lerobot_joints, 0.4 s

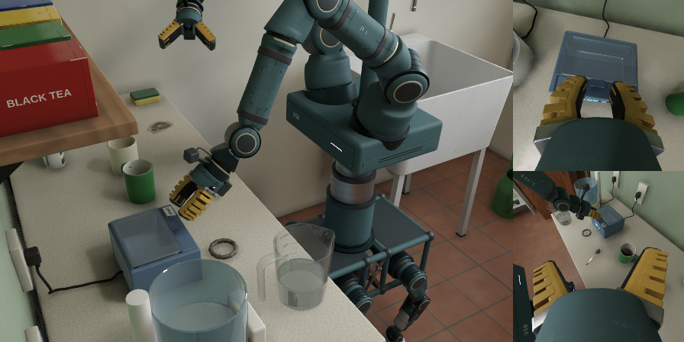R joints 7 8 -1 120 58 46 61, 510 -141 1220, 40 77 -49, 90 -43 5, 87. L joints -21 48 -37 107 160 22 21, 682 221 1003, 77 0 -64, 0 -100 0, 35. Torso joints 167. Camera 964 1109 1687, -39 -74 -54, -88 47 -1
{"right_j1.pos": 7.2, "right_j2.pos": 7.7, "right_j3.pos": -1.1, "right_j4.pos": 119.6, "right_j5.pos": 58.0, "right_j6.pos": 46.4, "right_j7.pos": 61.1, "right_grip.pos": 100, "left_j1.pos": -21.4, "left_j2.pos": 47.8, "left_j3.pos": -36.5, "left_j4.pos": 107.2, "left_j5.pos": 159.7, "left_j6.pos": 22.1, "left_j7.pos": 21.0, "left_grip.pos": 40, "t1.pos": 167.2}

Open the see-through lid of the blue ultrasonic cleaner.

{"right_j1.pos": 7.3, "right_j2.pos": 7.8, "right_j3.pos": -1.1, "right_j4.pos": 119.7, "right_j5.pos": 58.1, "right_j6.pos": 46.3, "right_j7.pos": 60.9, "right_grip.pos": 100, "left_j1.pos": -22.8, "left_j2.pos": 56.6, "left_j3.pos": -41.3, "left_j4.pos": 101.0, "left_j5.pos": 155.1, "left_j6.pos": 24.0, "left_j7.pos": 32.0, "left_grip.pos": 38, "t1.pos": 167.9}
